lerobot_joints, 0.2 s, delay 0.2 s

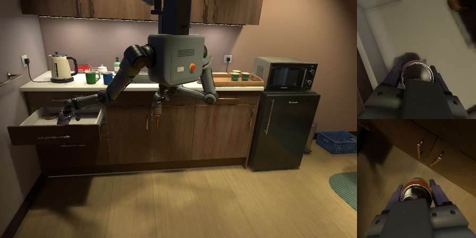R joints -18 19 -25 129 1 -84 23, 347 -149 786, 36 5 -93, 13 -99 0, 67. L joints 34 11 15 40 2 -44 1, 679 469 691, 50 20 -85, 37 -93 1, 69. Torso joints 398. Base. Camera -1007 962 1431, 65 -65 -39, -70 -72 4
{"right_j1.pos": -18.1, "right_j2.pos": 18.9, "right_j3.pos": -25.0, "right_j4.pos": 128.7, "right_j5.pos": 0.7, "right_j6.pos": -84.5, "right_j7.pos": 23.4, "right_grip.pos": 72, "left_j1.pos": 34.3, "left_j2.pos": 10.6, "left_j3.pos": 15.3, "left_j4.pos": 40.5, "left_j5.pos": 2.3, "left_j6.pos": -43.9, "left_j7.pos": 1.5, "left_grip.pos": 73, "t1.pos": 397.9, "forward.pos": 0.0, "left.pos": 0.0, "turn_left.pos": 0.0}

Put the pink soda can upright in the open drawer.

{"right_j1.pos": -18.2, "right_j2.pos": 18.9, "right_j3.pos": -24.9, "right_j4.pos": 128.9, "right_j5.pos": 0.7, "right_j6.pos": -84.6, "right_j7.pos": 23.3, "right_grip.pos": 67, "left_j1.pos": 34.6, "left_j2.pos": 10.7, "left_j3.pos": 15.1, "left_j4.pos": 39.6, "left_j5.pos": 2.4, "left_j6.pos": -43.4, "left_j7.pos": 1.5, "left_grip.pos": 68, "t1.pos": 397.9, "forward.pos": -0.1, "left.pos": -0.1, "turn_left.pos": 0.0}
